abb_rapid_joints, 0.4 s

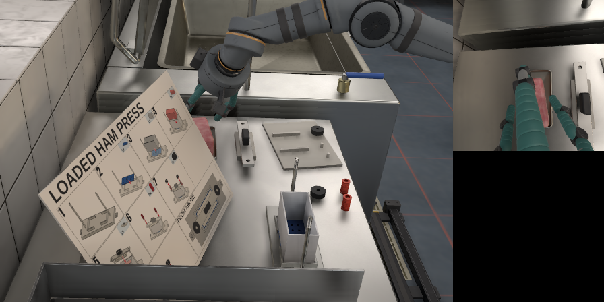R joints 9 -3 66 46 -55 61 45, 805 -229 107, 29 -52 -80, -76 -64 14, 82. Torso joints 796. Base. Camera 801 899 706, -5 -84 -54, -100 3 5
MoveAbsJ [8.6,-2.8,66.1,45.6,-54.8,61.0,45.0], vmax, fine, tool0;
g_MoveTo 82.0;
Set_torso [796.4];
Set_base [0.0,0.0,0.0];

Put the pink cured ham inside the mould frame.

MoveAbsJ [8.2,-2.5,67.6,42.9,-53.9,64.2,42.2], vmax, fine, tool0;
Set_base [0.0,-0.1,0.0];
